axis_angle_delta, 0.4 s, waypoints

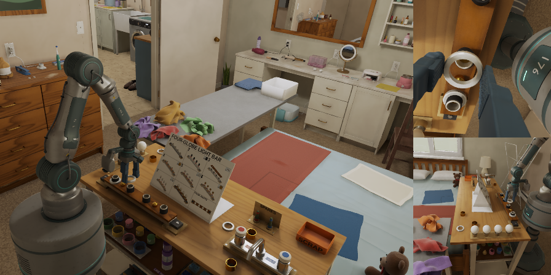R 343 -1 925, -12 0 -99, -99 -1 12, 54. Base. Camera -485 -1060 1863, 72 52 -46, 62 -78 7

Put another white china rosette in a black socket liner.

position: 0.1 0.0 -1.6; rotation: 0.08 -0.12 -0.99 0.2; gripper: 4.4
base: 0.0 0.0 0.0
